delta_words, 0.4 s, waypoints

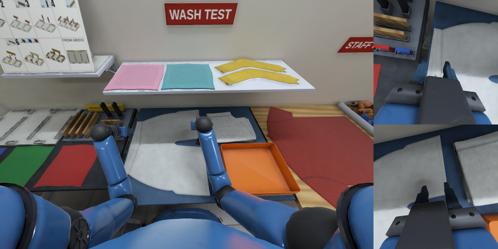R 67 593 490, -4 78 62, 100 0 6, 42. L -353 588 443, 0 78 62, 100 0 1, 43. Base. Head 0 50. Camera 1499, 0 77 64, 100 0 0

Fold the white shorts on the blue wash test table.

R left 6 down 49 away 140 tipaway 1 ccw 4 L right 7 down 49 away 88 tipaway 1 ccw 1 B500500500
